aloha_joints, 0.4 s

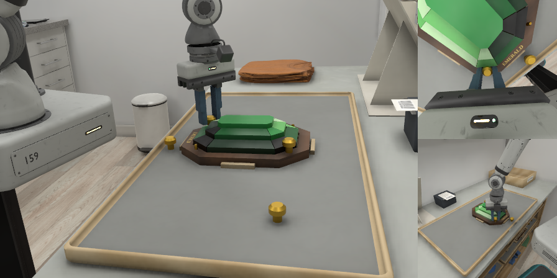R joints -39 26 129 0 25 68, 370 253 56, 0 0 -100, -47 -88 0, 23. Torso joints 505. Camera 832 -497 340, -50 79 -35, 86 51 -7
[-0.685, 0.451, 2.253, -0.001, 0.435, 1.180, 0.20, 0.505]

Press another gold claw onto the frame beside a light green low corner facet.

[-0.685, 0.448, 2.252, -0.001, 0.439, 1.180, 0.30, 0.506]
